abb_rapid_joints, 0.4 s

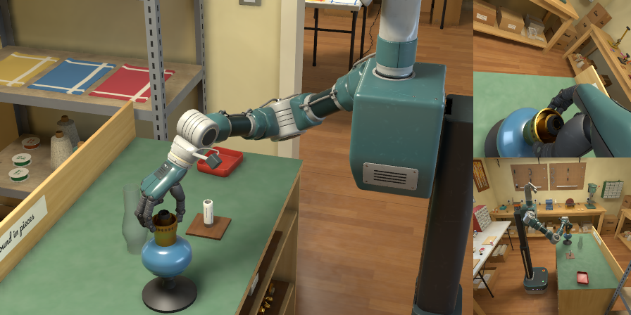R joints 52 20 -61 103 45 -74 19, 515 97 214, 0 -1 -100, 66 75 0, 50, tips 20 13 124, 23 78 125, 5 78 125, -10 40 61, -21 40 54. Torso joints 871. Base. Camera -17 1262 1084, 26 -83 -49, -96 -29 -1
MoveAbsJ [52.2,20.3,-61.3,102.8,44.8,-73.6,18.5], vmax, fine, tool0;
g_MoveTo 50.4;
Set_thumb [20.5,12.7,124.5];
Set_index [22.7,78.1,125.2];
Set_middle [5.2,77.9,125.0];
Set_ring [-9.6,39.9,60.6];
Set_little [-20.6,39.8,54.4];
Set_torso [871.3];
Set_base [0.0,0.0,0.0];

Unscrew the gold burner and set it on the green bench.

MoveAbsJ [58.5,18.9,-62.3,87.1,79.5,-72.9,-35.6], vmax, fine, tool0;
g_MoveTo 35.6;
Set_thumb [14.5,43.7,117.5];
Set_index [22.0,61.4,122.2];
Set_middle [6.2,64.0,121.0];
Set_ring [-9.7,40.9,57.6];
Set_little [-20.6,39.8,52.4];
Set_base [-0.1,-0.1,0.0];
